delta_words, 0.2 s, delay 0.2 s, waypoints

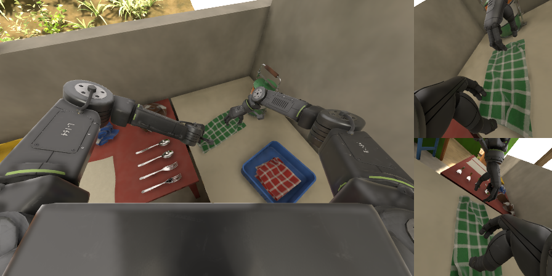R 141 604 438, -1 100 0, -100 -1 -3, 46, tips 12 10 105, 20 68 105, 5 69 105, -8 34 56, -18 33 50. L -32 610 357, 0 100 0, -17 0 -99, 47, tips 13 -10 104, 20 -69 105, 5 -69 105, -8 -34 55, -18 -33 50. Base. Head 0 60. Camera 1481, 0 87 50, 100 0 0

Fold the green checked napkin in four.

R left 52 down 3 near 43 ccw 16 open 1t500500500i500500500m500500500r500500500l500500500 L left 8 down 4 away 21 cw 21 close 1t500500500i500500500m500500500r500500500l500500500 B500500500 E501500
